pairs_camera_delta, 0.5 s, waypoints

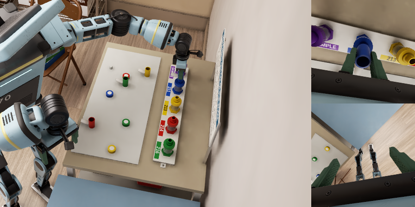R -312 151 1284, -11 64 76, -68 51 -53, 110. L 128 -146 1981, -1 66 75, -15 74 -65, 29. Base. Camera 1534, 11 -64 -76

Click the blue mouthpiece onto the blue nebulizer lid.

R: position x=+0 y=+0 z=+0 | L: position x=+1 y=+4 z=+2 rotation rx=+1.2 ry=-4.9 rz=+4.3 grip=-11 | base forward=+0 left=+0 turn_left=+0.0
